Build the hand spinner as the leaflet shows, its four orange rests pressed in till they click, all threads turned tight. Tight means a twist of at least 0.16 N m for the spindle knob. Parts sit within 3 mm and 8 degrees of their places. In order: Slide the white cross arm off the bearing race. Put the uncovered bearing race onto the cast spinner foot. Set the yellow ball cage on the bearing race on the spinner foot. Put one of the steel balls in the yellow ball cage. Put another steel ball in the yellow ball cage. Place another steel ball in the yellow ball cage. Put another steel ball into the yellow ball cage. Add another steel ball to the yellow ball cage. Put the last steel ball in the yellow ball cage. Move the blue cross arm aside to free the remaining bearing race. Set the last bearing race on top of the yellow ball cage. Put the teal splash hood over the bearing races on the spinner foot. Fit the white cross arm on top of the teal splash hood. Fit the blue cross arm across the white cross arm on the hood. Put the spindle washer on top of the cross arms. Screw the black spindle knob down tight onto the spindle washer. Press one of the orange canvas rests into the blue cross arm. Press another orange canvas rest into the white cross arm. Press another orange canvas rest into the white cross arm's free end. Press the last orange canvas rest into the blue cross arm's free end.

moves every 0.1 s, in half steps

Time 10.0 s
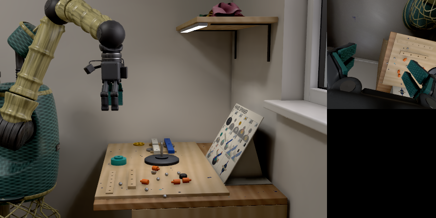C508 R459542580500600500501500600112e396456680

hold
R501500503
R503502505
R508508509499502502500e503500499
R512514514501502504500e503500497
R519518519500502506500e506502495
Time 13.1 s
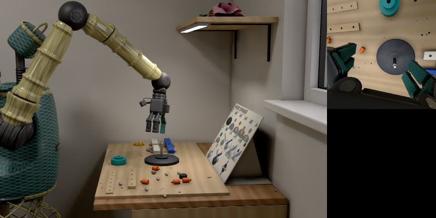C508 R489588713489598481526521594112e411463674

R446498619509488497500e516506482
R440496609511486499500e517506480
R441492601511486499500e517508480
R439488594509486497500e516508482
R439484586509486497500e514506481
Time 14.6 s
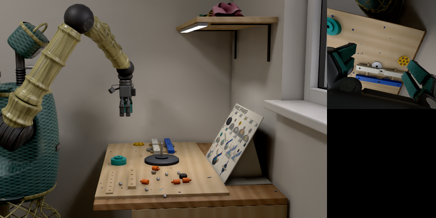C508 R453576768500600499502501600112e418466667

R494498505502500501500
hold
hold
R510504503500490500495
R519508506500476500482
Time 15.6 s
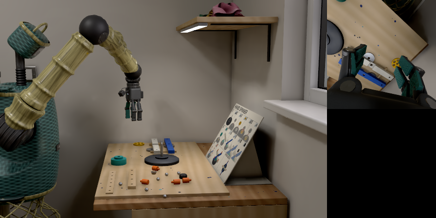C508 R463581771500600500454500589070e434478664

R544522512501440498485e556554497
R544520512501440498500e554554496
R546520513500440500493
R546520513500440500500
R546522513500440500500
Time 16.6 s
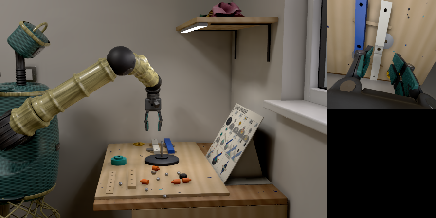C508 R488596777499600500400499500050e459508665

R510564501501486498500e519534506
R503548499501494498500
R500530500
R500514500
hold
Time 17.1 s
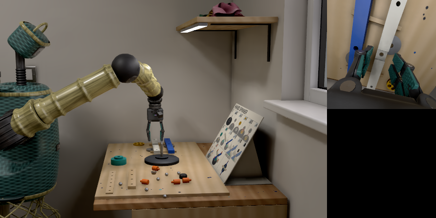C508 R489607778500600500400500493050e462514666

hold
hold
hold
R500510500
R501524498
R501534498
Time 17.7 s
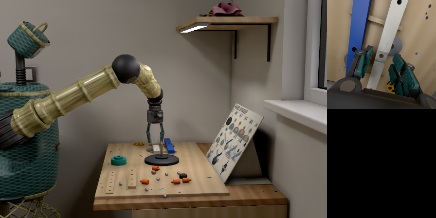C508 R489610777500600500400500493050e462515666

R501534498
R501526498e508516500
R500516500
R500508500
hold
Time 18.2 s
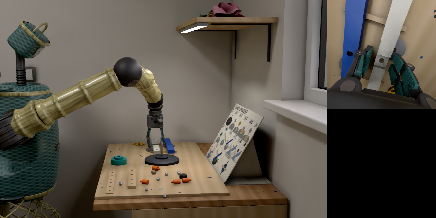C508 R489616777500600500400500494050e464518667

hold
R500500500500500500473
hold
hold
hold
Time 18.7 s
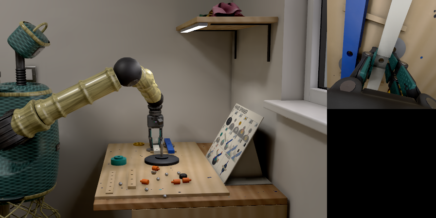C508 R489616777500600500400500493029e464518667

hold
hold
R497486497
R490476493
R472480476
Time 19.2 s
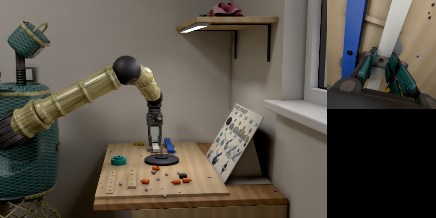C508 R488613776500600500400500494030e463516666

R454494460e490478457
R441502448e491480449
R432504443e487476448
R430504442e485472449
R432506443e485476453
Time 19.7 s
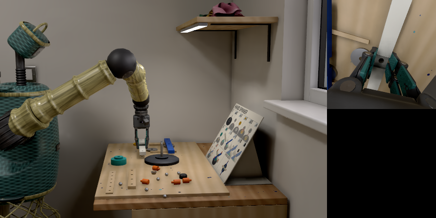C508 R471614762501600500400501494030e460509653

R444512453
R458518466
R478518483
R492516493
R499510497
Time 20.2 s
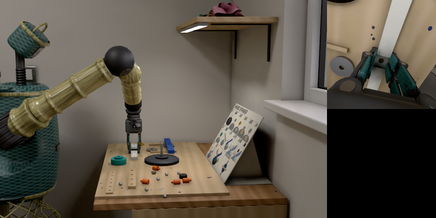C508 R463618755500600500400500494030e458507648

R500504500500500500520
hold
hold
hold
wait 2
R500484500
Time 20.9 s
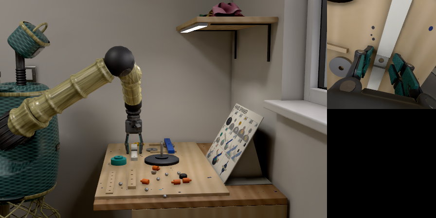C508 R463618755500600500400500494050e458507648

R503466503e492492491
R517452512e495494496
R536452524500500500516e500498508
R556472541e510510528
R570498549500500500528e517526545
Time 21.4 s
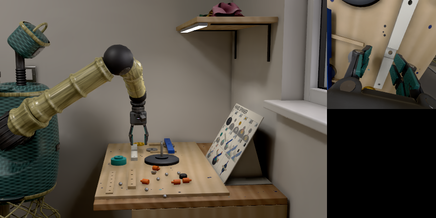C508 R471608760500600500400500493065e458506649

R569510547e519530546
R557510539e517528541
R540506527
R524504516
R512502508
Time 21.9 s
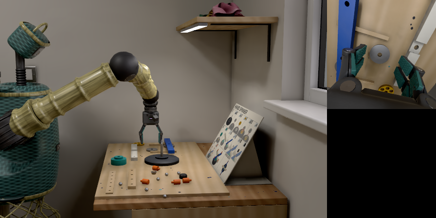C508 R484610769500600500400500493078e461512658

hold
hold
hold
R501512498
R501524498
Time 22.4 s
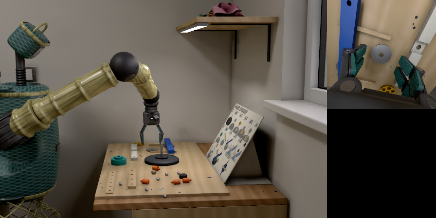C508 R485611769500600500400500494078e462512659

R501534498
R501534498e510518503
R500526500e510518503
R500518500
R500508500
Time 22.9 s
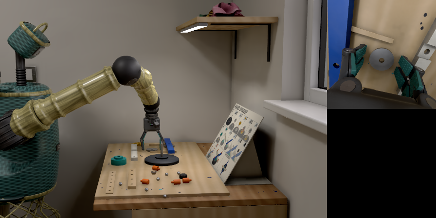C508 R485618769500600500400500494078e464516660

hold
R500500500500500500471
R500500500
hold
hold
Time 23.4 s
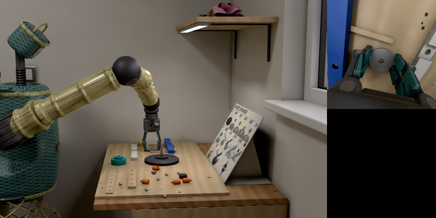C508 R485619769500600500400500494054e464516660

hold
hold
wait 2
R501482498
R502462492
R508446469
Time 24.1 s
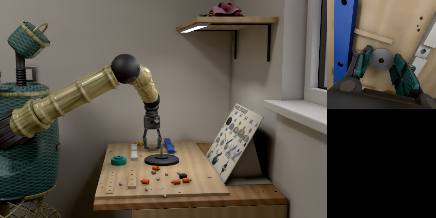C508 R485615768500600500400500494054e463514659

R512442443e486476439
R518444422e485480420
R522452410e483484413
R522458409e481486414
R522458409e478486418
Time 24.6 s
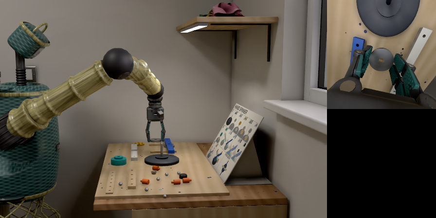C508 R490601746500600501400500493054e458509638

R522458409e475488419
R522456410e473490420
R521458412e471492426
R521462419e473494433
R517478434e479500447
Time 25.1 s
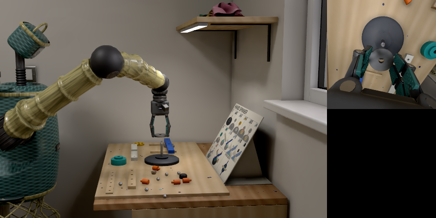C508 R496590722500600501400500494054e451506616

R513494452e488504465
R506510475e497506482
R502518492e503506497
R500514500e503504503
Re501502503
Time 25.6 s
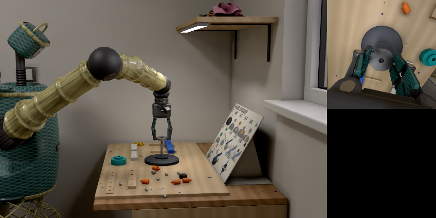C508 R497593718500600500400500493054e449508611

hold
hold
R498510499
R499520497
R499528497
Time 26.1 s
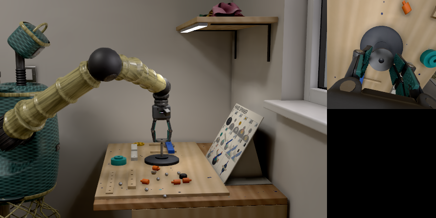C508 R497596717500600500400500493054e450508611

R501532498
R500540500e513520500
R500548500e516524503
R500552500e515522505
R497548501e513520504
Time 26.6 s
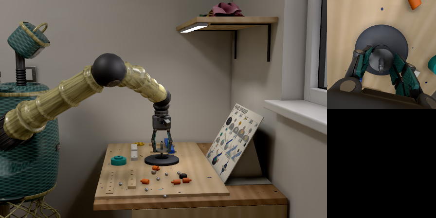C508 R497608717500600500400500493054e453513611

R499536502
R500522500
R500508500
R500502500500500500513
hold
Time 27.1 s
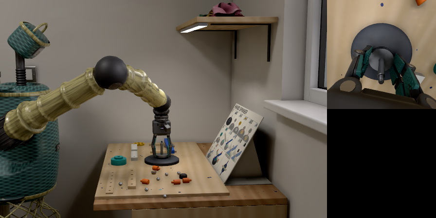C508 R497613717500600500400500494054e454515612

hold
hold
hold
hold
R497480503
R494462511
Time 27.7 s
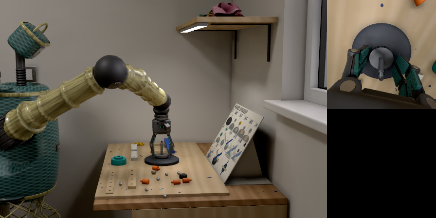C508 R497610717500600500400500493067e454515612

R486462538498496499500e500484525
R476478564498494499503e512490548
R468494588500492500500e520492569
R465502598500490500505e521492580
R461506603500490500500e520496588
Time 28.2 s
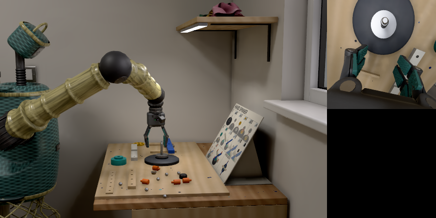C508 R490606738500600499401500487073e457511626

R463506604502492501500e519500588
R464506602502492501500e516502589
R462506601500490500504e514502590
R462506601500490500500e511506592
R461506603502490501500e509508591
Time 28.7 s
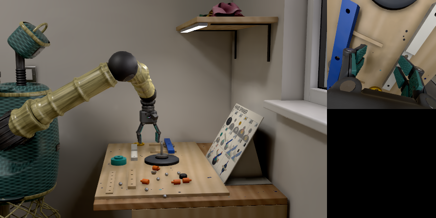C508 R480608765500600499402500478077e461512651

R462506601502490501500e505510592
R462506601501490498503e500510592
R461506603501492498500e498512594
R464506600502492501500e495514591
R467506590502492501500e493514582
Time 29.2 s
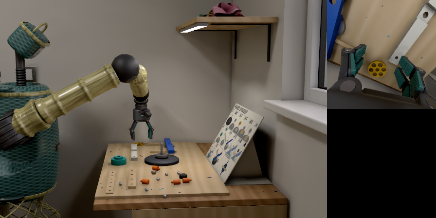C508 R470610793500600499405499470080e461515677

R472504577502492501500e493514569
R481502555e493510548
R488504530501498498500e495508528
R494500513e499504510
Re499500502
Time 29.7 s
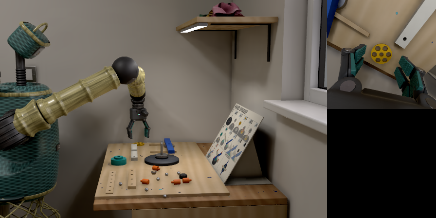C508 R466610803500600499406500467080e459517689

hold
hold
R503512499
R503524497
R503534497
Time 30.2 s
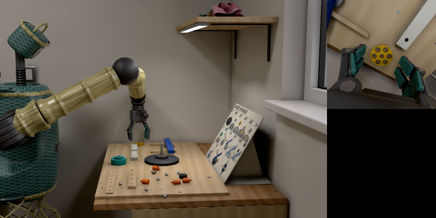C508 R467614803500600500406500467080e460518689

R501536498
R499528497
R500518500
hold
R500502500
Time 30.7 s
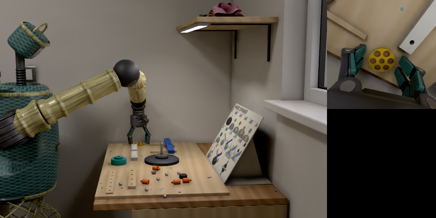C508 R467619803500600500406500467080e461520690

R500500500500500500474
hold
hold
hold
hold
hold
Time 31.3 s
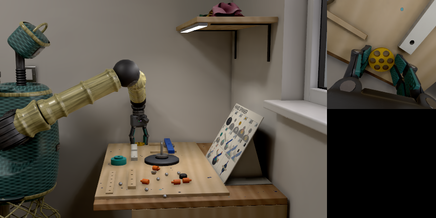C508 R467619803500600500406500467059e461520690

R499480497
R501458496e498488485
R506434481500502500500
R514424462500506500500
R522434436500512500500e494460431
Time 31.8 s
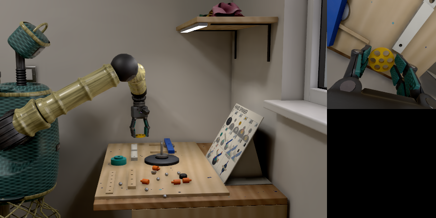C508 R468607799501600500405501469059e459514684

R531456415499516502500e502472415
R537474403499518502500e502476408
R536480400499520502500e498478407
R536480400500518500500e495482408
R538480401498518499500e491482409
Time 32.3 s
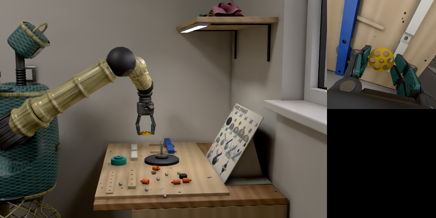C508 R477598773500600501401500485059e459507659

R536482400498518499500e488484412
R536482400497520501500e486486412
R536480400500520500500e483488413
R538480401500518500500e481490414
R538480401498518499500e478494416
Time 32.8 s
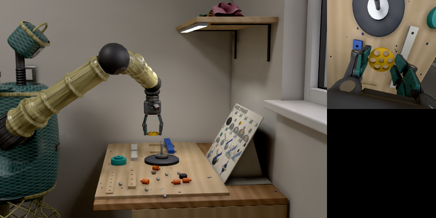C508 R488593743500600501400500504059e455504635

R536480400497518501500e475496419
R535480402498518499500e474496423
R534482406500518500500
R528492423500514500500
R522506442498510499500
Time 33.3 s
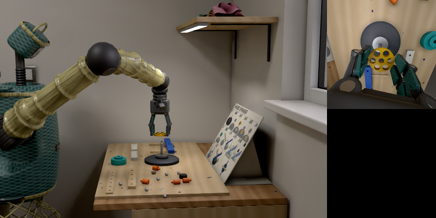C508 R496589719500600501402500519059e448504614

R512516470498506499500
R503520490e504512493
R500514500
hold
hold
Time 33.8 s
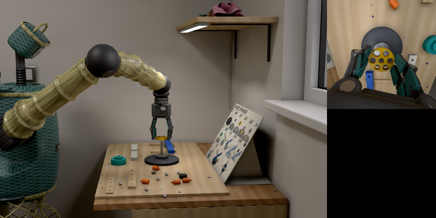C508 R497593717500600500402500521059e448505611

hold
hold
R500514500
R499528502
R499538502
R500544500e514518502
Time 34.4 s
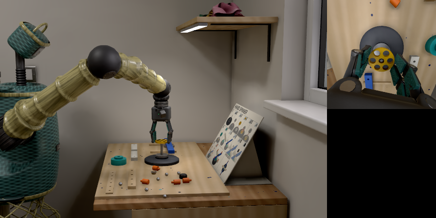C508 R497598717500600500402500521059e449507612

R500552500e516524501
R500558500e517524505
R500548500e513520504
R500530500
R500514500
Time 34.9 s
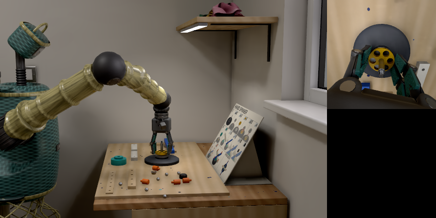C508 R497610717500600500402500521059e453512613

R500506500500500500514
hold
hold
hold
hold
hold
